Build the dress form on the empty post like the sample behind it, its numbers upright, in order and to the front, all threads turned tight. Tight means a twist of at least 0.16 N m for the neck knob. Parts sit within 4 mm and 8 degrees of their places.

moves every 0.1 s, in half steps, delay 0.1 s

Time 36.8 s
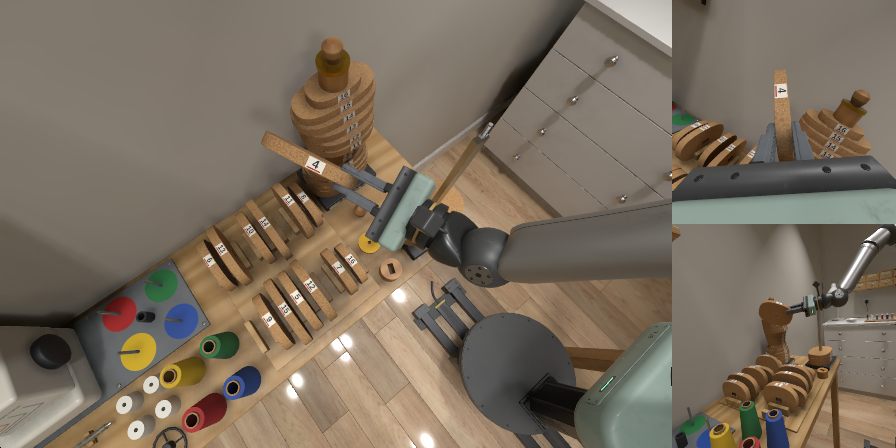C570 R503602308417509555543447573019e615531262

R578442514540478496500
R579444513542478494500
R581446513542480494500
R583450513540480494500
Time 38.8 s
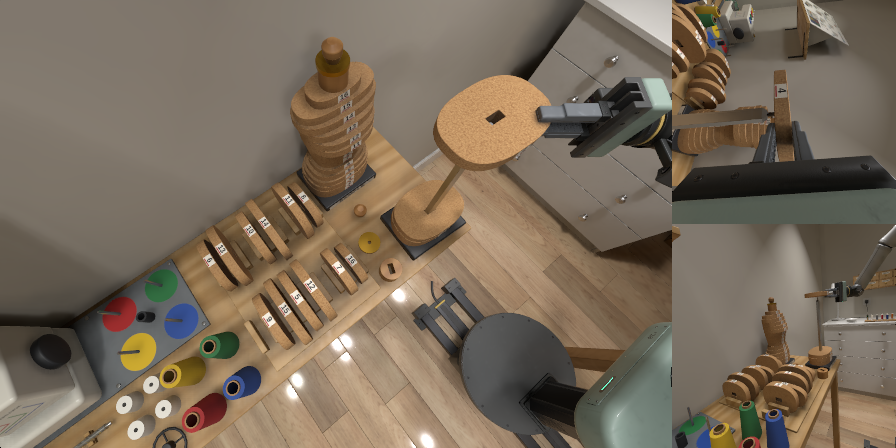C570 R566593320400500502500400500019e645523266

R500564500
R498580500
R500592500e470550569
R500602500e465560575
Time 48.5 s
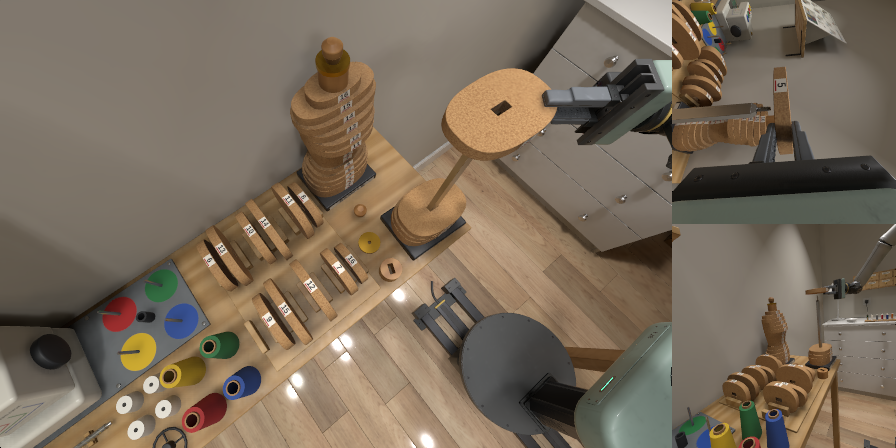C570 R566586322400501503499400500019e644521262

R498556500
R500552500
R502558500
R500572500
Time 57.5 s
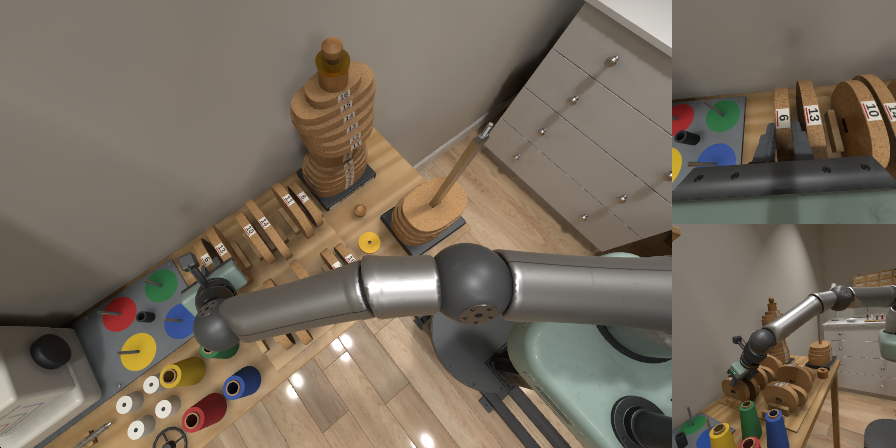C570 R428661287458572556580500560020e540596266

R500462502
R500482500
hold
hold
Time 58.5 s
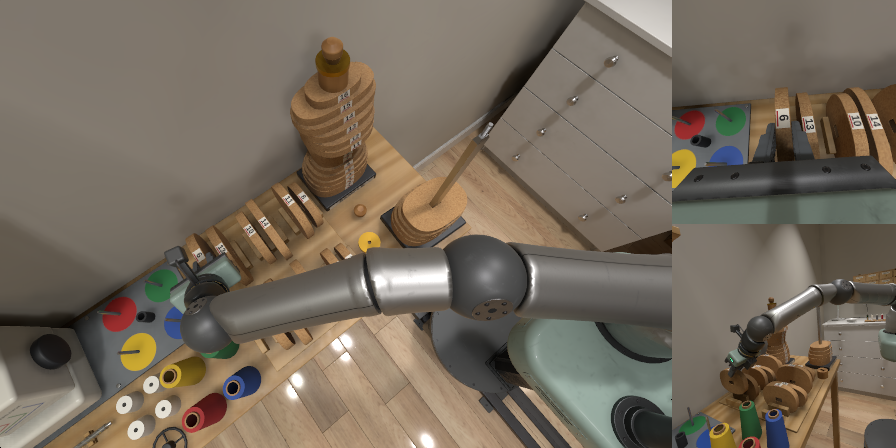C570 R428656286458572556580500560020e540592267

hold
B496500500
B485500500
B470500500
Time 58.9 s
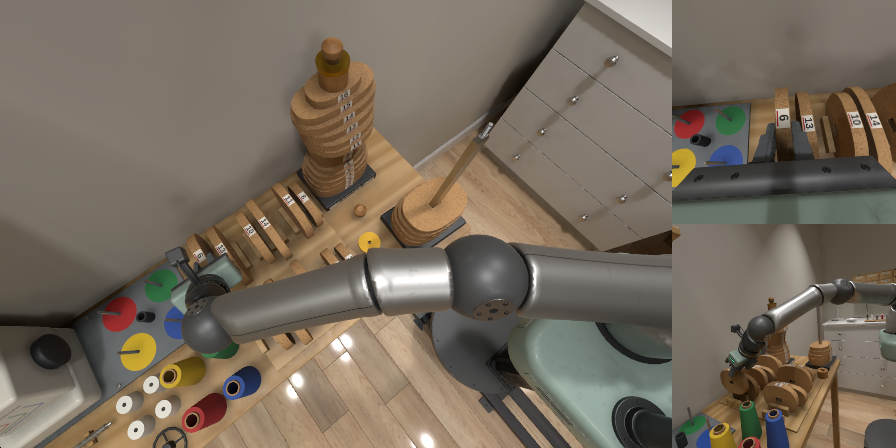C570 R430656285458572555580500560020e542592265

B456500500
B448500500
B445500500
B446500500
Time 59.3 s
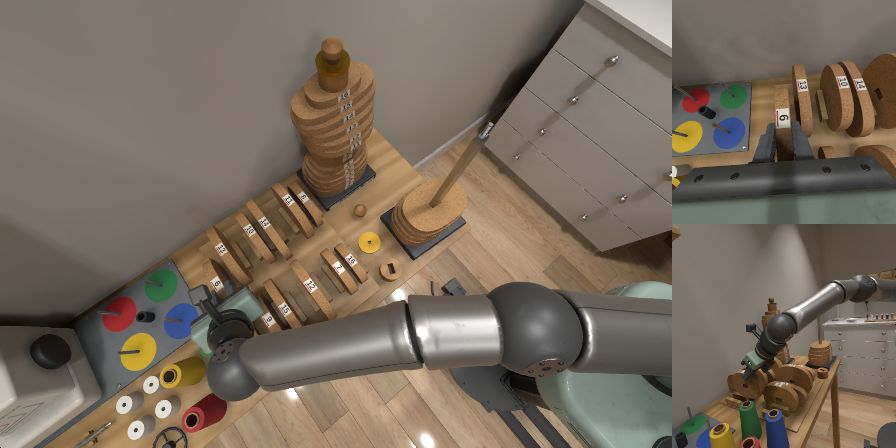C570 R443656267458572556580500560020e555592247

B452500499
B462500499
B477500500
hold
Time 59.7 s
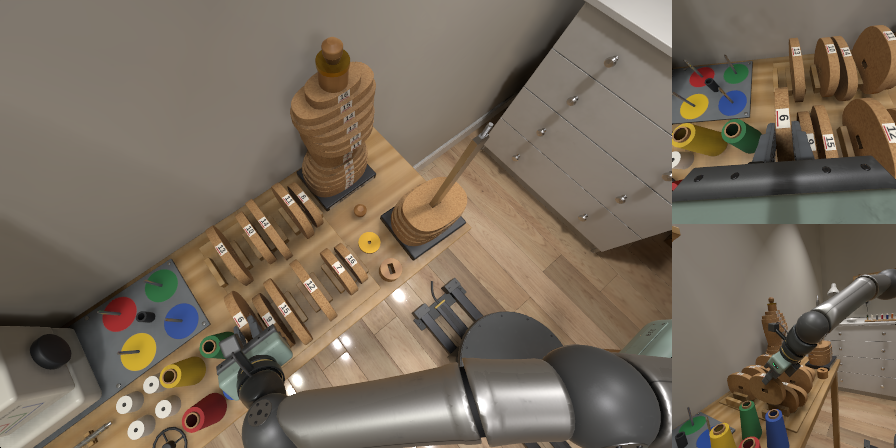C570 R454656253458572556580500560020e565592233

hold
hold
hold
hold
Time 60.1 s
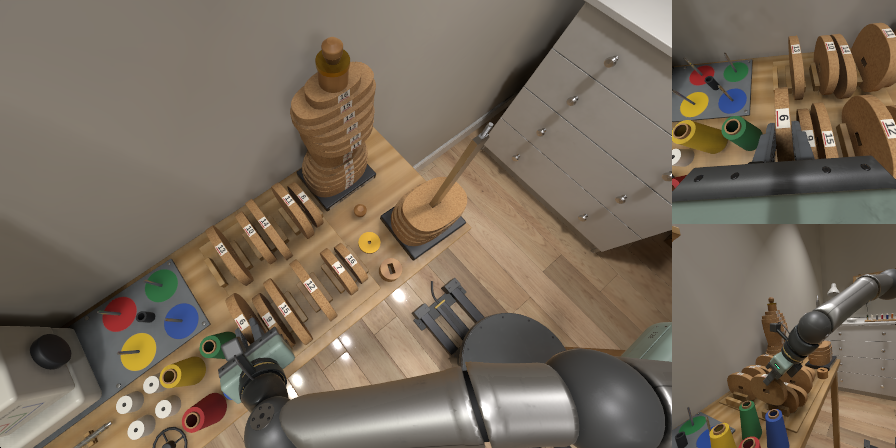C570 R454656254458572556580500560020e565592234

hold
R498462500511492503500
R499422502522482505500
R508400508528476505500
R517398519532474505500
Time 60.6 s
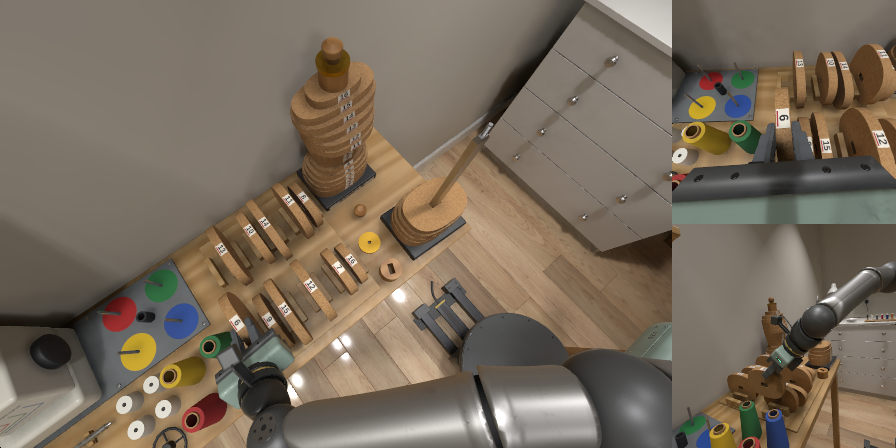C570 R454645254451564559574495567020e569578235

R532402531536474504500
R546412544537474501500
R556422550536476497500
R562432553536478495500
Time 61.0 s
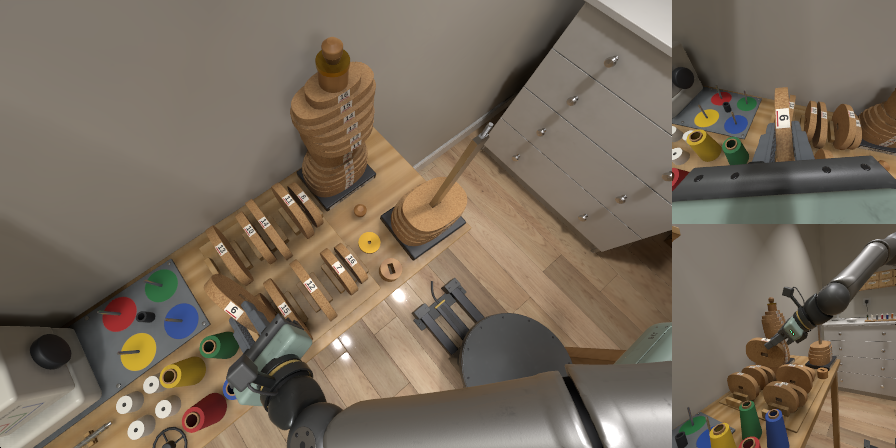C570 R462624262437546563559476577020e581555239

R565438554536478495500
R567440556536480495500
R570442557536480495500
R571444555536480495500
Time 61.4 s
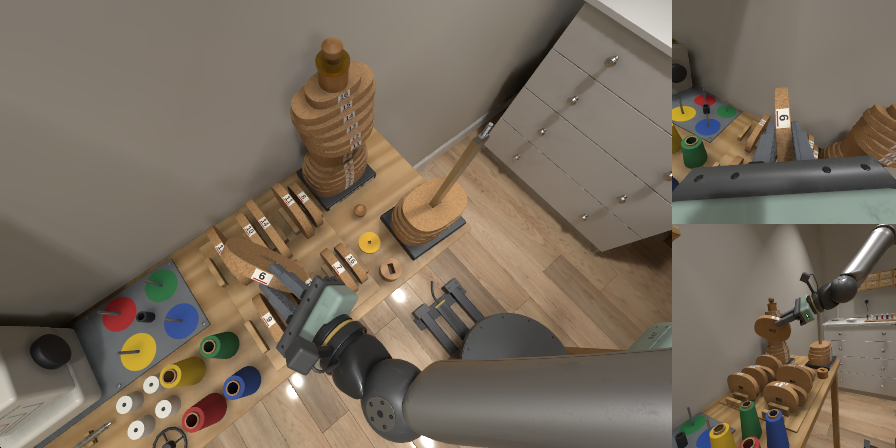C570 R479608276427529561543450575020e595539241

R573446554536480495500
R574448552534480496500
R574452552534482496500
R576452551536482495500
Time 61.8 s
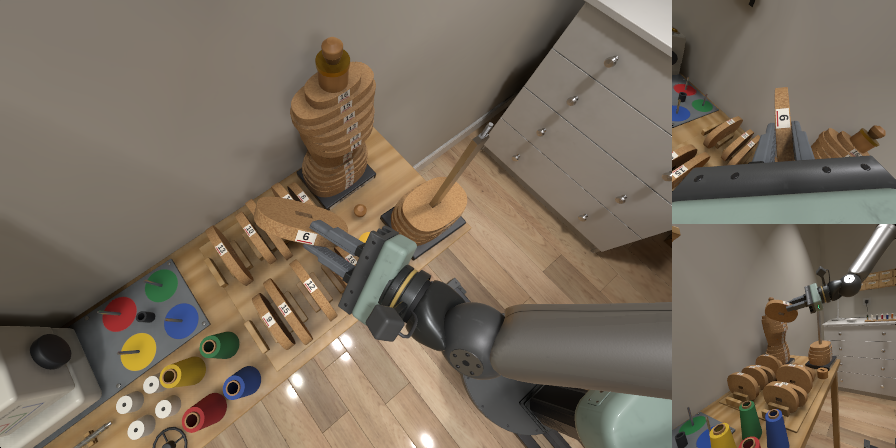C570 R496597288418516556530430564020e611528245

R578454549536482495500
R579454546534482496500
R581458546533482494500
R585460545533484494500
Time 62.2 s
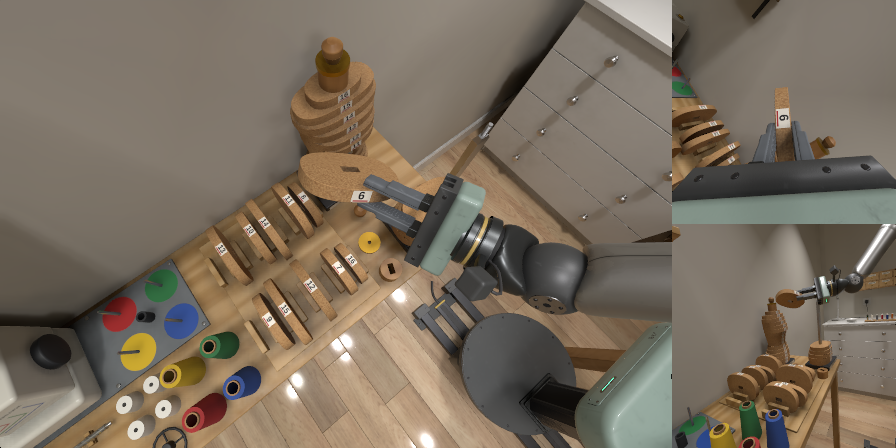C570 R511588297412506548521415549020e626521247

R587464543533484494500
R588470538533482494500
R593482535533482492500
R596494532531482490500
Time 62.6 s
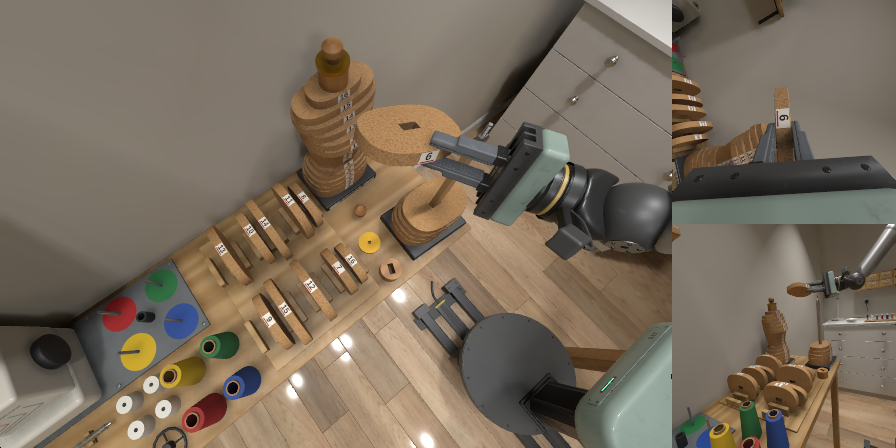C570 R531581306407500537511404528020e639517246

R597506528531482490500
R594516524529484491500
R581522519523486492500
R561522514517488494500
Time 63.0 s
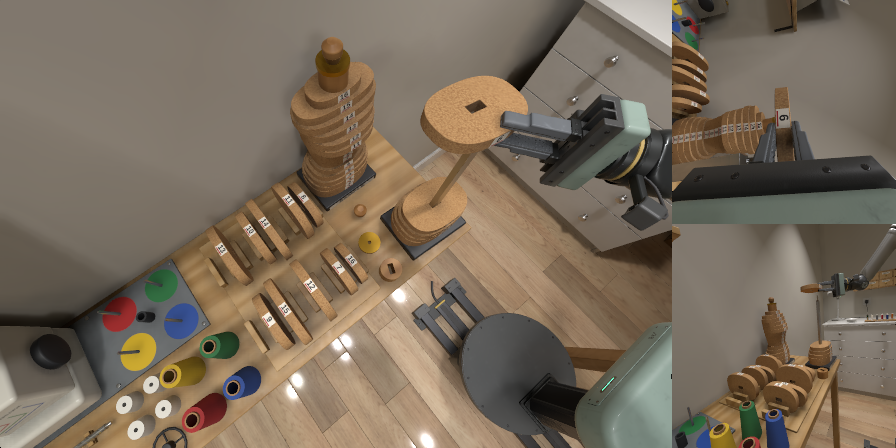C570 R553583312403500525502400506020e645516247

R533514508510494498500
R509504502504498499500
hold
hold
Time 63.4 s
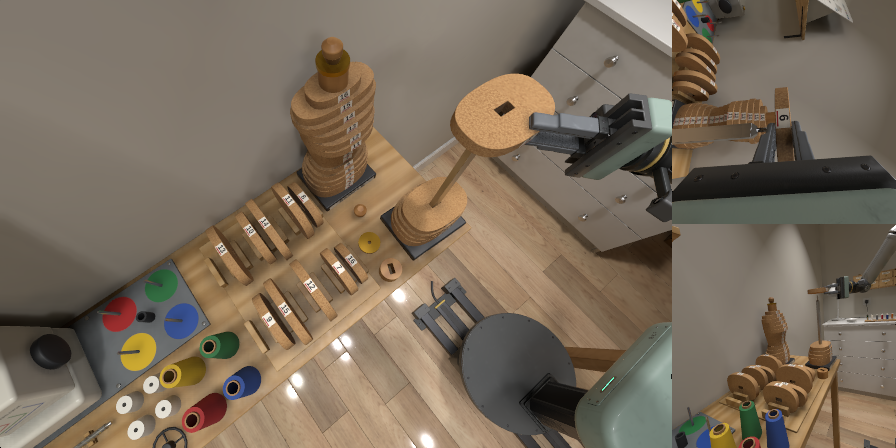C570 R559585313402501521499400500020e645516249

hold
hold
R499500502
R499498502
hold
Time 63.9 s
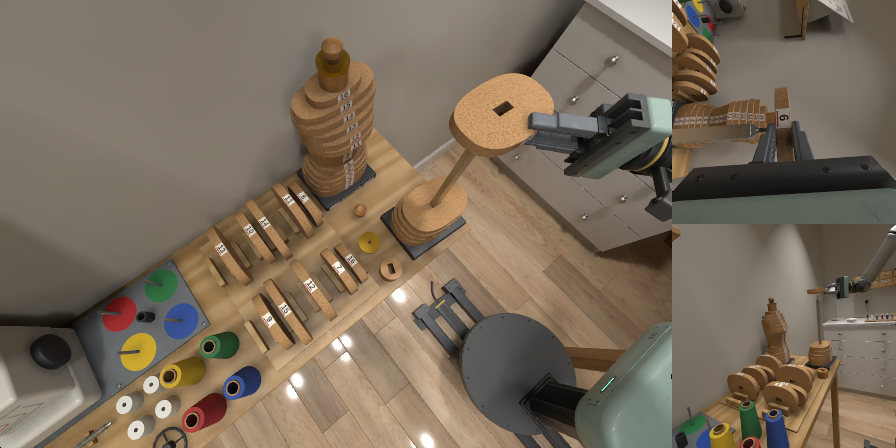C570 R559585314402501521499400500020e645517249

hold
hold
R498530500
R498556500e465520542
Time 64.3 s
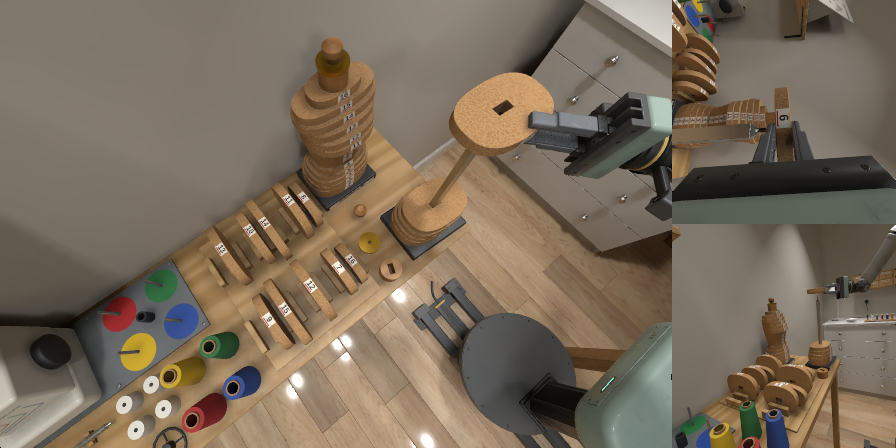C570 R559587313402501521499400500020e644517251

R499560502499500502500
R500556500
R500568502500500500500
R500584500
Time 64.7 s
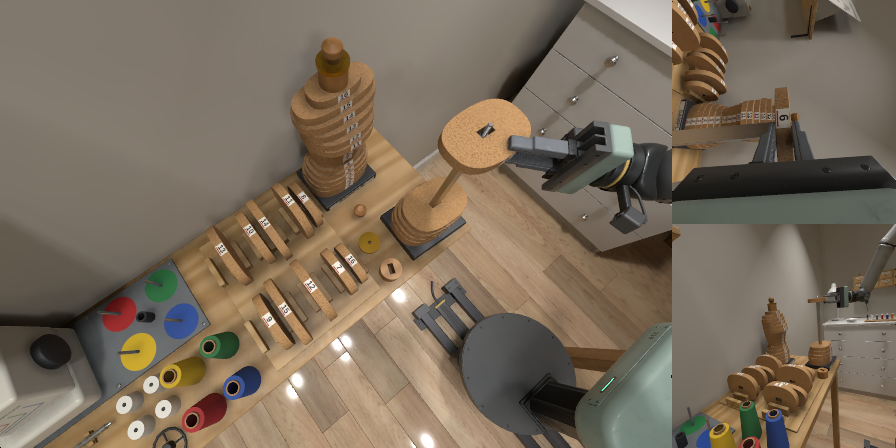C570 R559601314402500520500400501020e636523262

R500598500
R500606500
R498610500e443578580
R500610500e446586575
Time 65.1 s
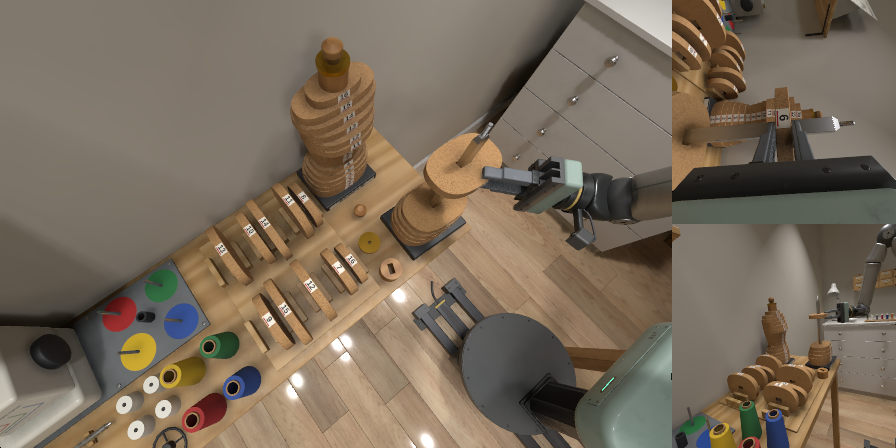C570 R559625314402500520500400501020e624537280

R500610500e452592572
R500606500500500500510
R500590500500500500506
R500568500
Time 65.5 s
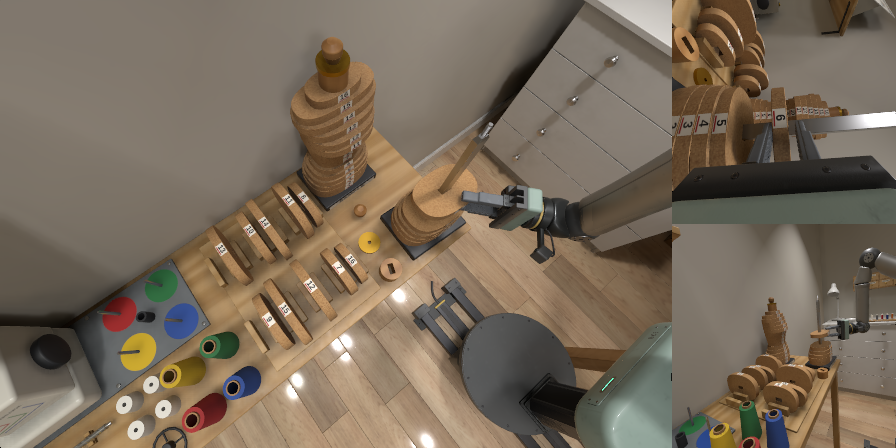C570 R559648314402500520500400501026e615558294

R500536500
R500510500
hold
hold
hold
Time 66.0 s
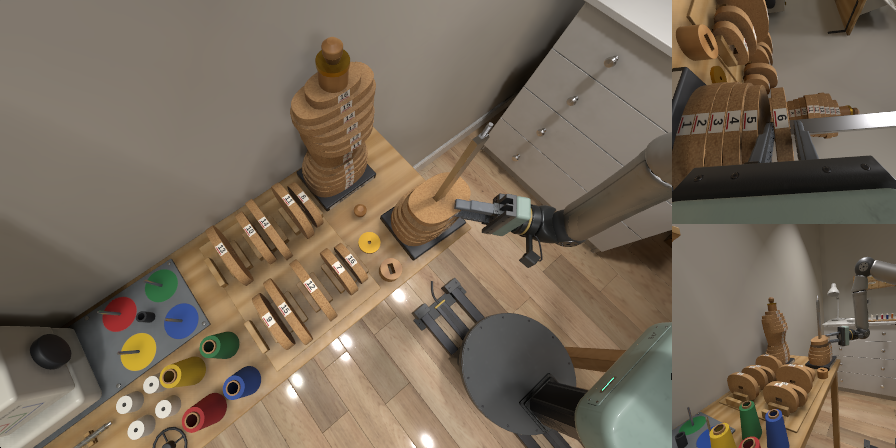C570 R559652314402500521500400501026e614562297

hold
R535498491
R562494485498498499500
R529472485480496495500e518456481
R471452482465496492500e510424448
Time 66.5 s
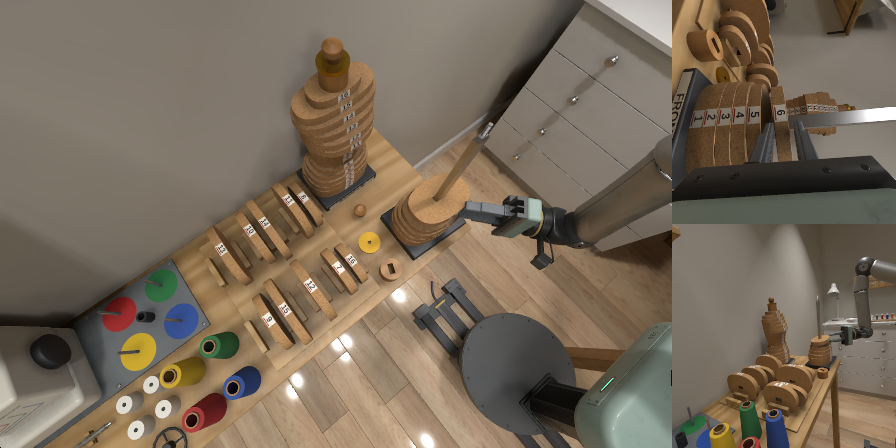C570 R566650311402503519498400507026e618557296

R436458481458502490500e503424437
R424474484456508488500e493440440
R418488485456514490500e487458446
R422496484459520492500e484470452
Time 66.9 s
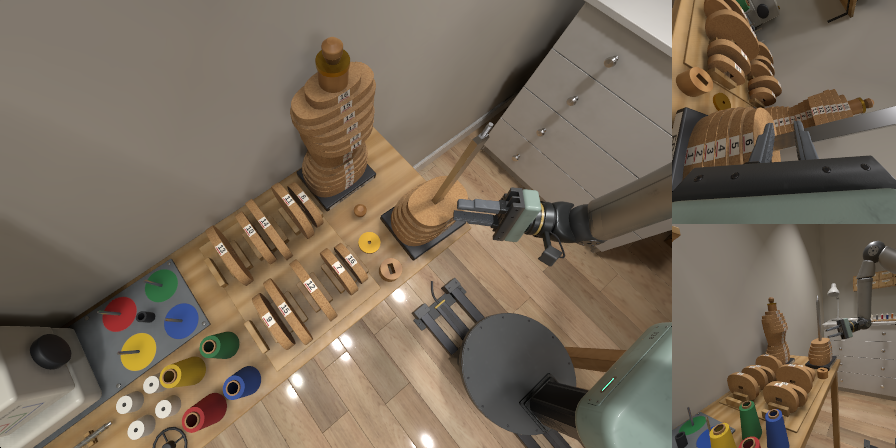C570 R552643308403516520492407535026e617544283

R430504482461524491500
R436508481463526493500
R442514481464528494500
R448516480464530494500
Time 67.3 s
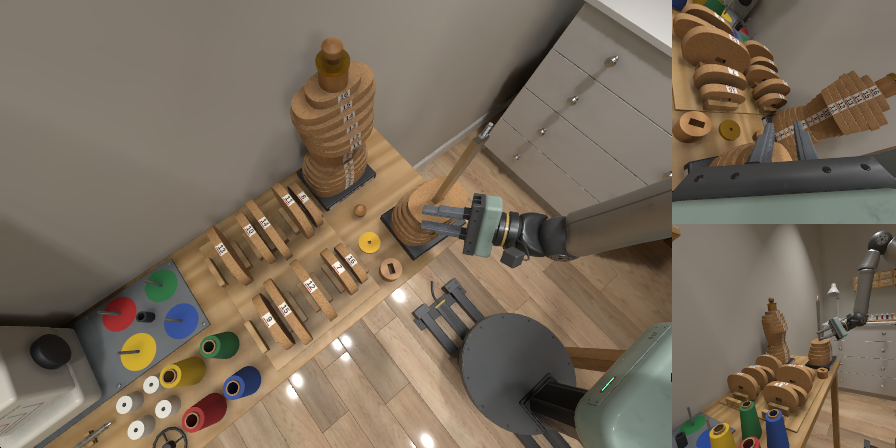C570 R535645304410530532498425566026e612541275

R451518475466530496500
R454522472467530500500
R456524472466532502500
R459524469468534504500e462510470
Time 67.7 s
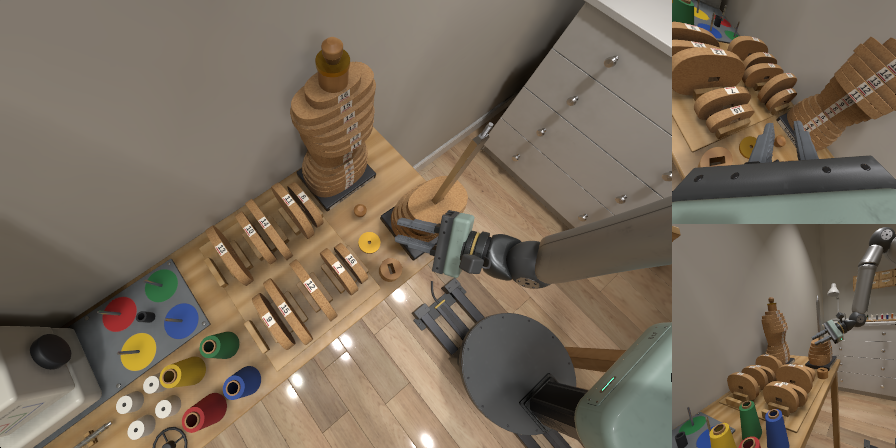C570 R524650298419541543515445582026e606542270

R463526466468534506500e457514469
R465528465469534508500
R469530464471536507500
R470530460473536509500
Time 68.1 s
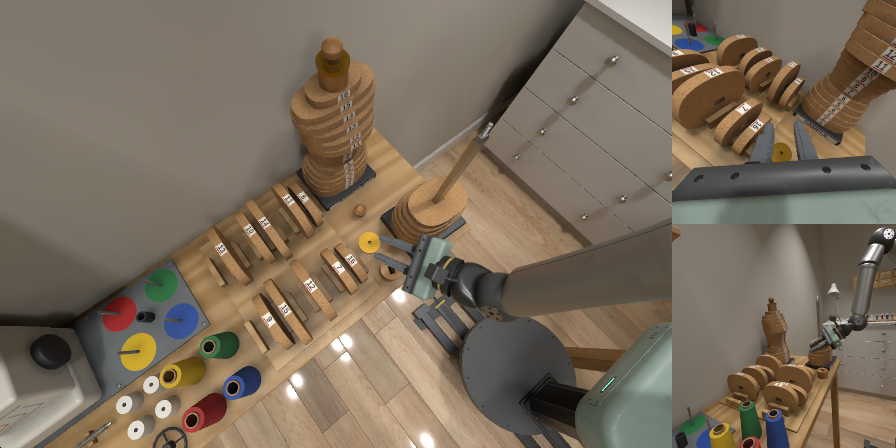C570 R517655291428548551537464586026e597546264

R472530460476538510500
R474530459476538510500
R475532457476538512500
R477530456476538512500
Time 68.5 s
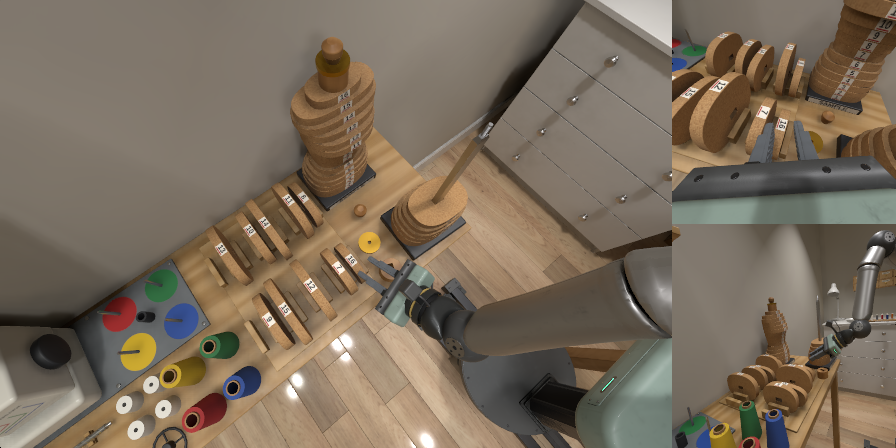C570 R510663280442554561566487574026e588553259

R480528462480532511500
R487520470485524508500
R494512483491514504500
hold
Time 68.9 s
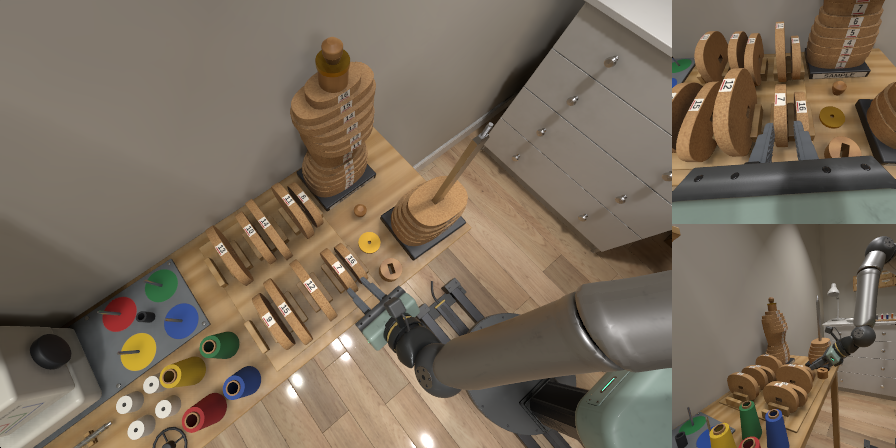C570 R507667274450558564579500561026e583559256

hold
hold
R488510511
R479520524
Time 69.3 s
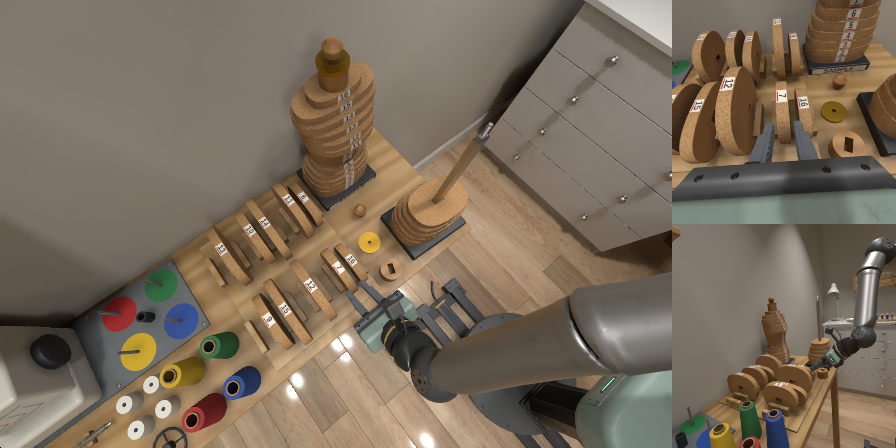C570 R506668274450558564579500561026e582560256

R478524528
R483520523
R489514513
R495506505500500500474
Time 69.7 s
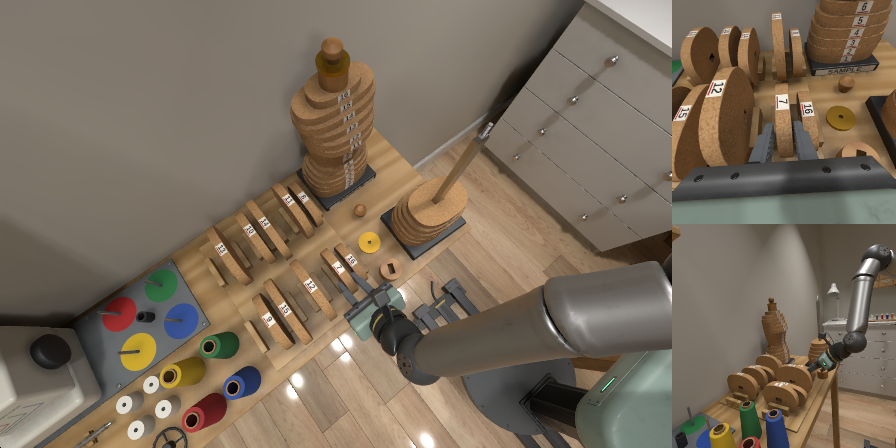C570 R502673279451558564579500561026e580565258

R500500502
hold
hold
R500494500
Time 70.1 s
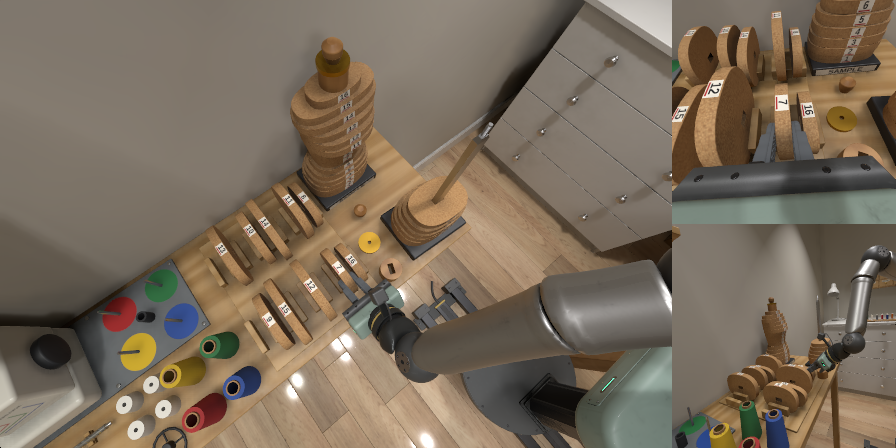C570 R502673279451558564579500561019e580565259

R500462500
R500428500500498500500
R506404507506494501500
R512396516515490501500
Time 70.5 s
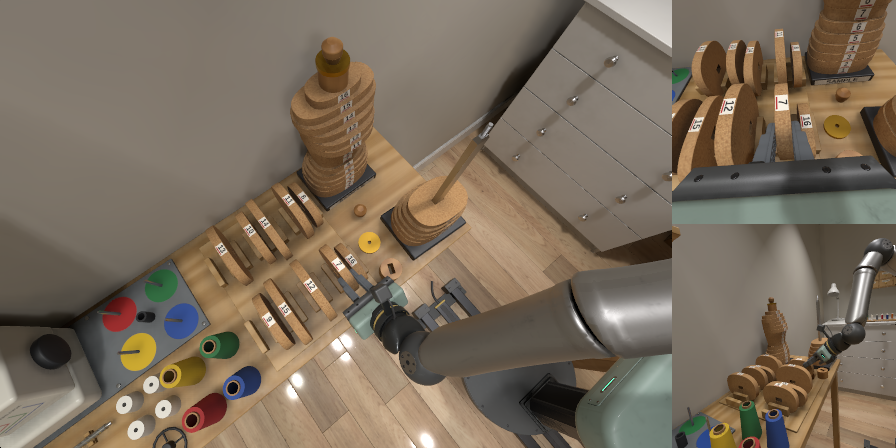C570 R502659280449557564578499563019e586555258

R519394526523482503500
R527398535533476502500
R530406538537472501500
R530412538539472501500
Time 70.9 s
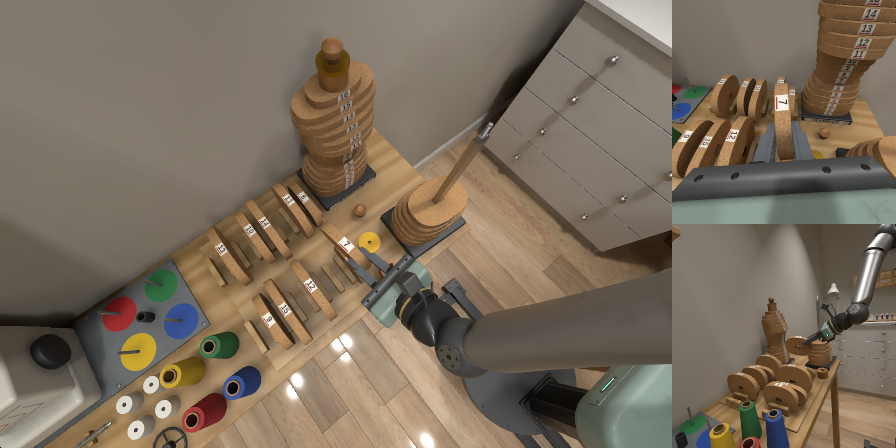C570 R508636287437541566566484573019e599540256

R532418539539472501500
R534420537539472501500
R535420535541474500500
R535420533541474500500
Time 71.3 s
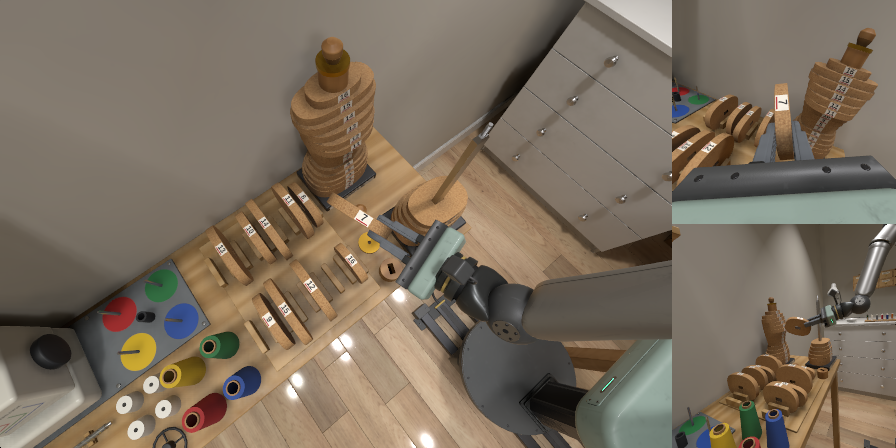C570 R516618295423522560550460577019e612531256

R535422533541474498500
R539422532543474498500
R540424529543476498500
R542426527543476498500
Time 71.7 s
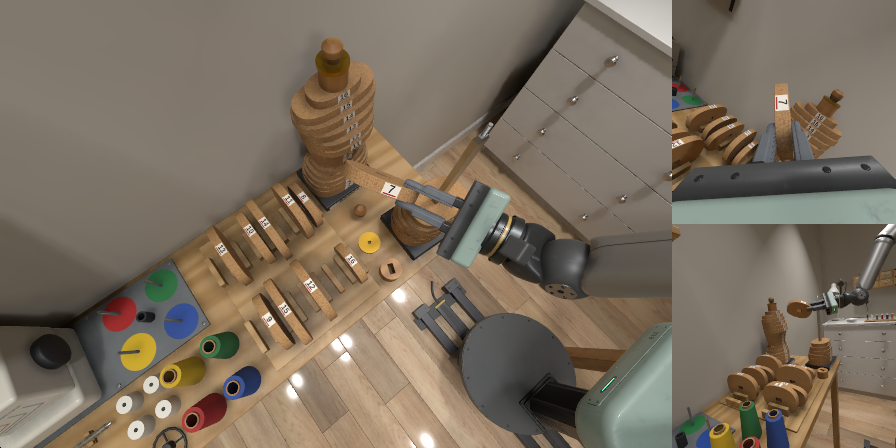C570 R524600302413505549534436568019e624524255

R545430526542476496500
R549432523542478496500
R555438522544478493500
R559446523544478493500
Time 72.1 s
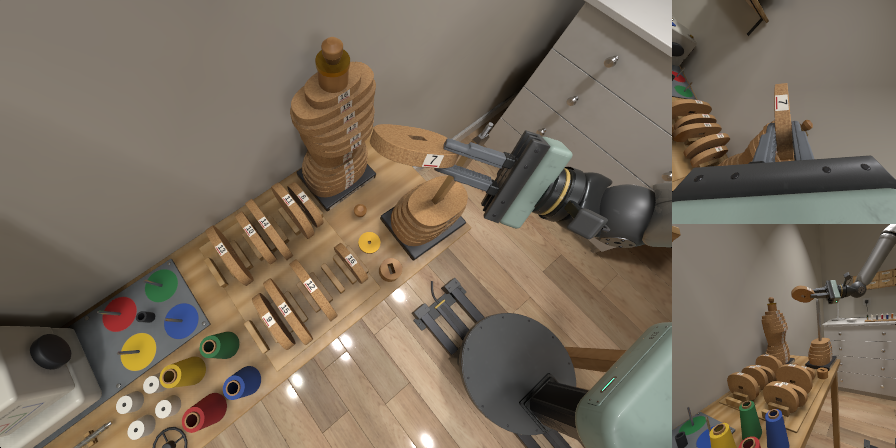C570 R535586307406496533521415548019e636519252

R563460524544478493500
R564478526543478490500
R567498529540478488500
R569516530540478488500
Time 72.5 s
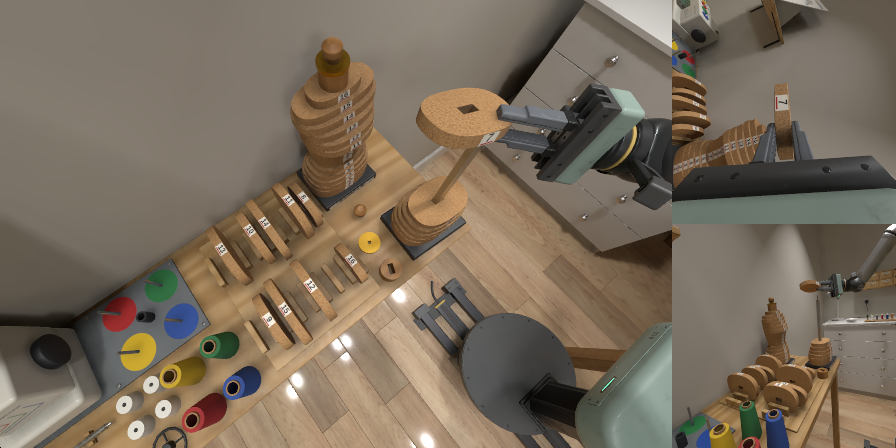C570 R552581314401496512506402516019e643518253

R559526531534480489500e500512533
R545526526526484489500
R524516515515490494500
hold
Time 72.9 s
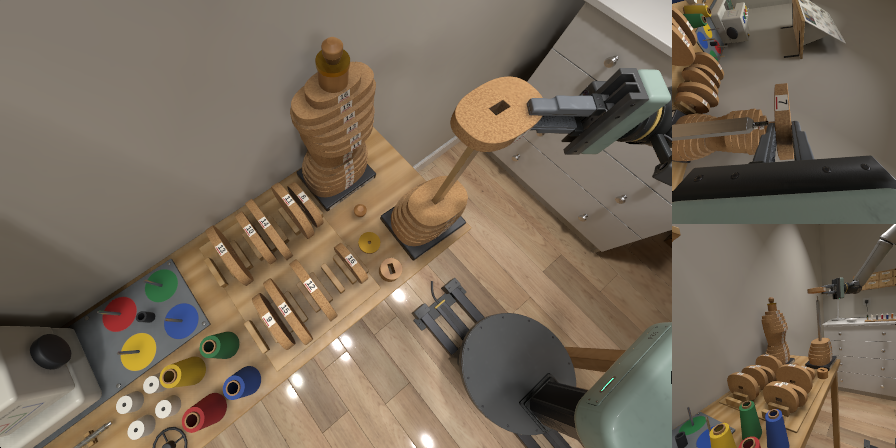C570 R561585319400500502500400500019e643520259

R500502500
hold
hold
hold
R498526499
